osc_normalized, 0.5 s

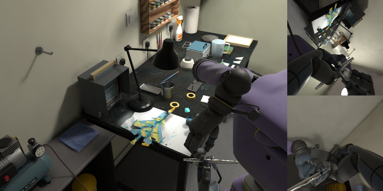R 591 44 390, 4 6 -100, 100 5 5, 21, tips 17 22 105, 26 59 106, 7 59 106. L 580 57 346, -23 -46 86, 45 73 51, 4, tips 16 -30 105, 26 -50 106, 7 -50 106. Camera 905 391 891, -32 -75 -58, -91 40 -2

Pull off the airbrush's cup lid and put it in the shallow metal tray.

[0.007, -0.008, 0.055, 0.000, 0.000, 0.000, 0.85, 0.000, 0.000, 0.000, 0.000, 0.000, 0.000, 0.000, 0.000, 0.000, 0.000, 0.000, 0.000, 0.000, 0.000, 0.000, 1.00, 0.000, 0.000, 0.000, 0.000, 0.000, 0.000, 0.000, 0.000, 0.000]
